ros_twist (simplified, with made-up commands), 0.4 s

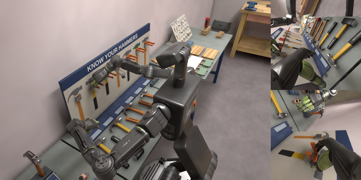R 586 46 345, 65 1 -76, -1 100 0, 40, tips 15 19 124, 25 74 126, 7 74 125, -10 43 56, -22 42 51. L 427 311 204, 34 -6 -94, 17 98 0, 96, tips 15 12 123, 21 -106 124, 4 -106 125, -13 -107 122, -28 -104 102. Base. Camera -257 852 1186, 42 -66 -62, -85 -53 -2

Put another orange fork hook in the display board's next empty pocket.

right_twist: {linear: {x: -0.002, y: 0.000, z: -0.002}, angular: {x: 0.00, y: 0.00, z: 0.00}}
right_gripper: {position: 0.042}
right_thumb: {thumb_x: -0.005, thumb_y: -0.078, thumb_z: 0.020}
right_index: {index_x: 0.004, index_y: 0.041, index_z: 0.008}
right_middle: {middle_x: 0.002, middle_y: 0.039, middle_z: 0.010}
right_ring: {ring_x: 0.000, ring_y: 0.000, ring_z: 0.000}
right_little: {little_x: 0.000, little_y: 0.000, little_z: 0.000}
left_twist: {linear: {x: 0.000, y: 0.000, z: 0.000}, angular: {x: 0.00, y: 0.00, z: 0.00}}
left_gripper: {position: 0.096}
left_thumb: {thumb_x: 0.000, thumb_y: 0.000, thumb_z: 0.000}
left_index: {index_x: 0.000, index_y: 0.000, index_z: 0.000}
left_middle: {middle_x: 0.000, middle_y: 0.000, middle_z: 0.000}
left_ring: {ring_x: 0.000, ring_y: 0.000, ring_z: 0.000}
left_little: {little_x: 0.000, little_y: 0.000, little_z: 0.000}
cmd_vel: {linear: {x: 0.000, y: 0.000}, angular: {z: 0.000}}
